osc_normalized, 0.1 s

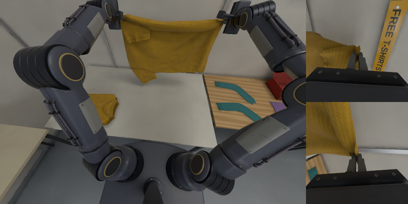R 729 -305 590, 94 -1 -34, 34 -1 94, 5. L 735 258 585, 94 -1 -34, 34 0 94, 7. Base. Head 6 56. Camera 45 7 795, 55 6 -83, 10 -100 0

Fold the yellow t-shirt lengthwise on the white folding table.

[-0.013, -0.002, -0.012, -0.002, 0.007, 0.001, 1.00, -0.014, 0.002, -0.011, -0.001, 0.007, 0.000, 0.91, 0.000, 0.000, 0.000, 0.000, 0.000]
